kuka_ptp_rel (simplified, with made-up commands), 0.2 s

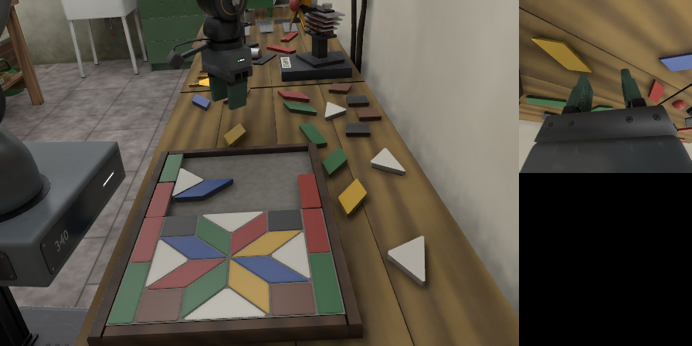R joints -44 27 107 3 47 -3, 373 311 51, -3 3 -100, -70 71 4, 47. Torso joints 329. Camera 541 -528 365, -12 86 -50, 99 10 -6

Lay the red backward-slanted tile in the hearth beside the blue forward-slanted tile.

PTP_REL {A1 -4.24, A2 4.72, A3 -7.83, A4 -1.17, A5 2.82, A6 5.96}
